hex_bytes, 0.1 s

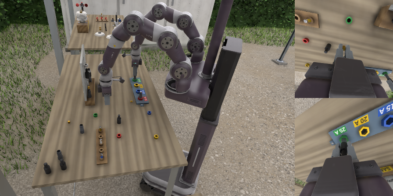R -36 735 1315, 1 100 1, -3 1 -100, 24. L -178 709 906, 0 100 0, -21 0 98, 10. Base. Camera 815, 5 59 81, 100 -8 0

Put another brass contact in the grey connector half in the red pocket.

8017F88067FA7FA7B3FFF800800800800800800FFF800800800
